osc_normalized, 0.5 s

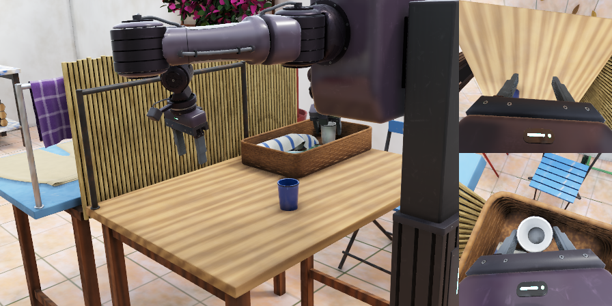R 607 -575 54, 22 -49 -84, -91 -41 0, 72. L 402 245 204, 8 -18 -98, 100 0 8, 70. Camera -588 998 583, 72 -63 -29, -67 -74 -5

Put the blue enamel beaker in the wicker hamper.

[-0.032, 0.074, 0.126, 0.000, 0.000, 0.000, -0.31, 0.000, 0.000, 0.000, 0.000, 0.000, 0.000, -0.28]
